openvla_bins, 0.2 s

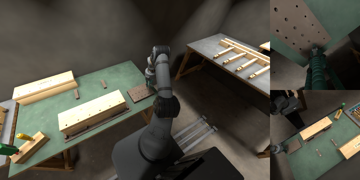R 137 -40 1055, 0 62 78, -49 -68 54, 19. Base. Camera 866, 0 -62 -78

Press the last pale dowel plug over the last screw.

127 131 132 128 128 128 39 128 128 128
